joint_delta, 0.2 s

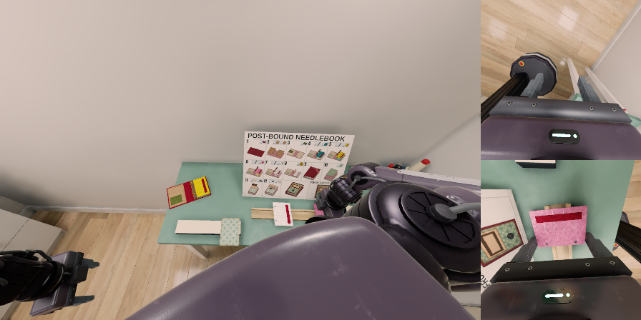R joints 86 118 -129 123 -51 -20 28, 166 -442 823, 0 0 -100, -86 52 0, 97. L joints 107 81 -126 126 -73 -9 34, 330 329 919, 0 0 -100, 99 -15 0, 70. Torso joints 781. Base. Head -29 52. Camera 119 -36 1486, 54 -30 -79, -48 -88 0

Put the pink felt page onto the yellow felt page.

R496508515509487502504494 L500500500500500500500500 B500500500 E501500
